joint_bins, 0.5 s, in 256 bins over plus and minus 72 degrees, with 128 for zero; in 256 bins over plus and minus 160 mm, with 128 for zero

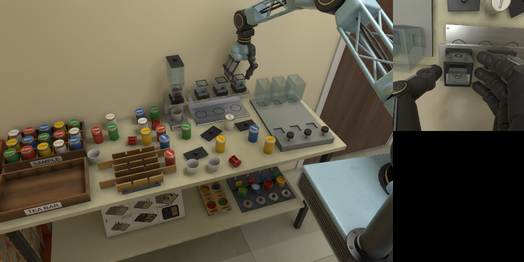R joints -1 63 19 62 -20 58 -76, 914 148 197, 0 0 -100, -11 99 0, 56, tips 0 -41 176, 30 38 178, 0 39 178, -30 39 178. Torso joints 609. Base. Camera -281 600 962, 73 -15 -66, -19 -98 1

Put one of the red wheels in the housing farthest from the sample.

131 116 130 144 129 124 128 63 128 136 128 128 120 128 128 121 128 128 120 128 128 128 128 128
